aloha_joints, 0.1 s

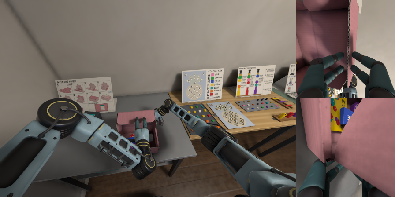R joints 48 20 -51 52 94 -70 -83, 559 -62 840, -3 72 -69, -3 69 72, 7, tips 19 -12 131, 19 11 131, -19 11 131, -19 -11 131. L joints 92 -1 -128 115 10 -106 -48, 464 -22 991, 98 -3 -19, 19 -1 98, 16, tips 19 22 129, 19 -11 127, -19 -11 126, -19 20 129. Torso joints 734. Base. Camera 137 -13 1443, 75 -11 -66, -15 -99 0
[1.610, -0.014, -2.242, 2.007, 0.170, -1.846, -0.840, 0.15, 0.019, 0.022, 0.129, 0.019, -0.011, 0.127, -0.019, -0.011, 0.126, -0.019, 0.020, 0.129, 0.844, 0.355, -0.894, 0.910, 1.636, -1.222, -1.456, 0.06, 0.019, -0.012, 0.131, 0.019, 0.011, 0.131, -0.019, 0.011, 0.131, -0.019, -0.011, 0.131, 0.734, 0.000, 0.000, 0.000]

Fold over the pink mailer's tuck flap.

[1.636, 0.029, -2.159, 2.111, 0.263, -1.852, -0.883, 0.17, 0.019, 0.024, 0.130, 0.019, -0.020, 0.130, -0.019, -0.020, 0.130, -0.019, 0.022, 0.130, 0.844, 0.356, -0.894, 0.912, 1.636, -1.222, -1.455, 0.06, 0.019, -0.012, 0.131, 0.019, 0.011, 0.131, -0.019, 0.011, 0.131, -0.019, -0.011, 0.131, 0.734, 0.000, 0.000, 0.000]
